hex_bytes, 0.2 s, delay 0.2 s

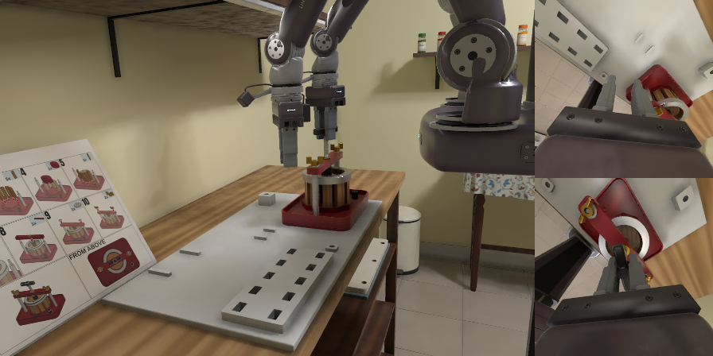R 142 151 1047, 1 100 0, -60 1 80, 21. L 37 172 855, 0 100 1, -13 -1 99, 30. Base. Camera 1222, -1 24 97, 100 5 0

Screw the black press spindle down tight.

800800800800800800FFF800800800800800800AEF800800800
